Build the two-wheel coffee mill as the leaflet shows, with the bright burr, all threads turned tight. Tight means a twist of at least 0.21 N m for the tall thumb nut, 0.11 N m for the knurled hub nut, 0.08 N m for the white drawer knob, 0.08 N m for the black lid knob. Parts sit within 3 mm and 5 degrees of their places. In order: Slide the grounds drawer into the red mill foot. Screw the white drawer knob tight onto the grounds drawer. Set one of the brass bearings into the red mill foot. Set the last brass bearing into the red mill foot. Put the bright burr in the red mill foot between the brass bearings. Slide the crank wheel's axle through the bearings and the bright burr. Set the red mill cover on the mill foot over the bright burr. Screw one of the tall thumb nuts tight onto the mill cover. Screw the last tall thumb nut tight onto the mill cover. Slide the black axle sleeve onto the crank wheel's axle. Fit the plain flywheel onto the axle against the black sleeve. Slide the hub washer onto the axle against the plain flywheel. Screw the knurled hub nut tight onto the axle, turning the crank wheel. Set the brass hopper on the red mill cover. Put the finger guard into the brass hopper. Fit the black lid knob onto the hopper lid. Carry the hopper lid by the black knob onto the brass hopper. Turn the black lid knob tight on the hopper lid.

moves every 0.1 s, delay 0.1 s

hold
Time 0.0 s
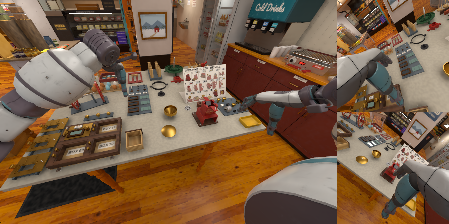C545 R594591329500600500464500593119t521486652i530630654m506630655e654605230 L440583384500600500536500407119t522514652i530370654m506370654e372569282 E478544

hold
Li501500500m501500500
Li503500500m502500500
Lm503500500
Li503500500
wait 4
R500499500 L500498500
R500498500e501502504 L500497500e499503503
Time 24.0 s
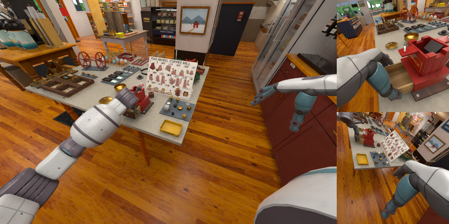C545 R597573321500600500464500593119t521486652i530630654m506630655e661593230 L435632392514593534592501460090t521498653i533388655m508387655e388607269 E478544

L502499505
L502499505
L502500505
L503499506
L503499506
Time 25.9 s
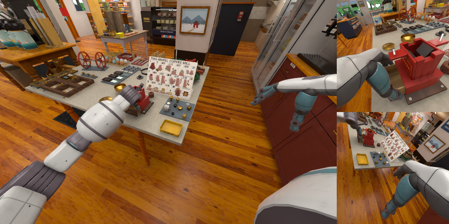C545 R597573320500600500464500593119t521486652i530630654m506630655e661593230 L438632398514593534592501460094t520501653i533386655m508386655e392605274 E478544

L500500500500500500500t500500501i500499500m500499500
Lt500504500i500494500m500494500
Lt501509500i500491500m500490500
Lt501511499i500489500m500488500
L500500499t501509498i500490499m501489499
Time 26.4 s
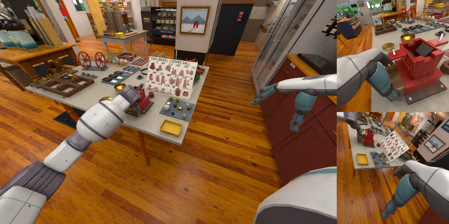C545 R597573320500600500464500593119t521486652i530630654m506630655e661593230 L438632398514593534592501460109t521507653i534378655m508378655e392605274 E478544

L498500494
L495500488
L490500477t500501500
L485500471501500500500
L477503479506500497500e475508468
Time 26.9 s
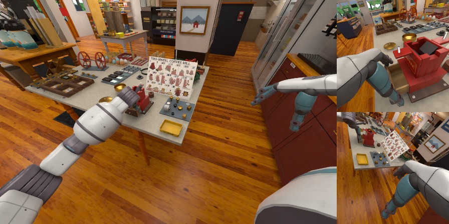C545 R597573320500600500464500593119t521486652i530630654m506630655e661593230 L435632392514593534592501460119t521514652i534370654m509370654e386608267 E478544

L473506494512500495500e477508467
L479507510512500495500
L492505519508500497500
L503502525504500498500
L508501524
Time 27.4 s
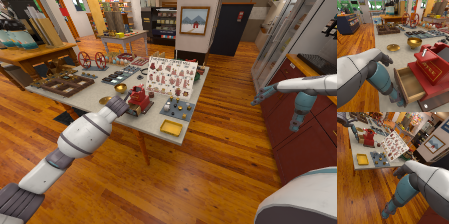C545 R597573321500600500464500593119t521486652i530630654m506630655e661593231 L427634394520586547592501460119t521514652i534370654m509370654e383610261 E478544

L507500518
L504500511t501500500
L502500505
hold
hold
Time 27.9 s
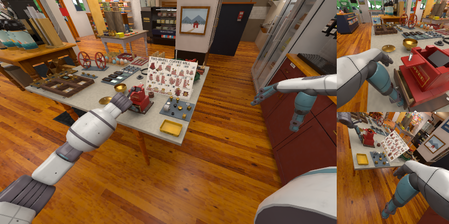C545 R597573321500600500464500593119t521486652i530630654m506630655e661593231 L430634401520585548592501460119t521514652i534370654m509370654e386610265 E478544

hold
hold
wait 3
L501500501
L502500503
L502500505
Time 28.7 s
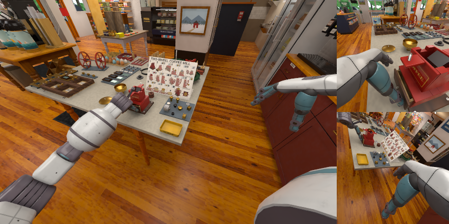C545 R597573321500600500464500593119t521486652i530630654m506630655e661593231 L430634401520585548592501460119t521514652i534370654m509370654e386610265 E478544

L502500506
L502500506e502496506
L503500506
L502500506
L502500505
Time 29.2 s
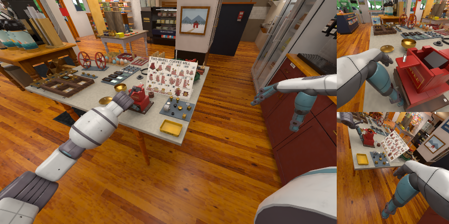C545 R597573321500600500464500593119t521486652i530630654m506630655e661593231 L431634404520585548592501460119t520514652i534370654m509370654e388609267 E478544

L502500506
L503500506t504499500
L502500506t505499501
L500501500500500500500t508499501
L500501499500499500500t509498501
